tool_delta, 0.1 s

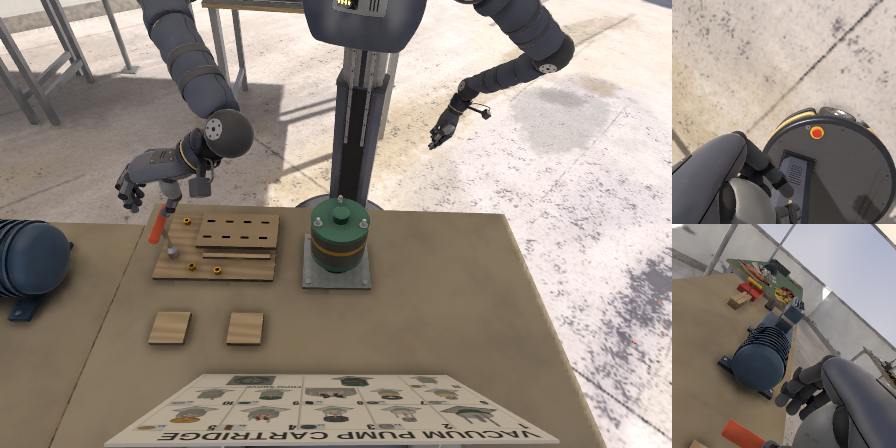R -300 491 453, -31 95 -1, -95 -31 -2, 33, tips 15 23 124, 21 71 125, 4 71 125, -12 72 121, -28 74 109. L 401 790 1098, -67 57 -47, -37 -81 -46, 0, tips 15 -36 125, 16 -57 125, 6 -43 74, -10 -40 66, -22 -39 60. Base. Camera 1490, 5 75 66, 100 -6 0

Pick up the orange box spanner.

R500498505500500501501t500500500i500500500m500500500r500500500l500500500 L504496499490489511500t500500500i500499500m500500500r500500500l500500500 B500500500
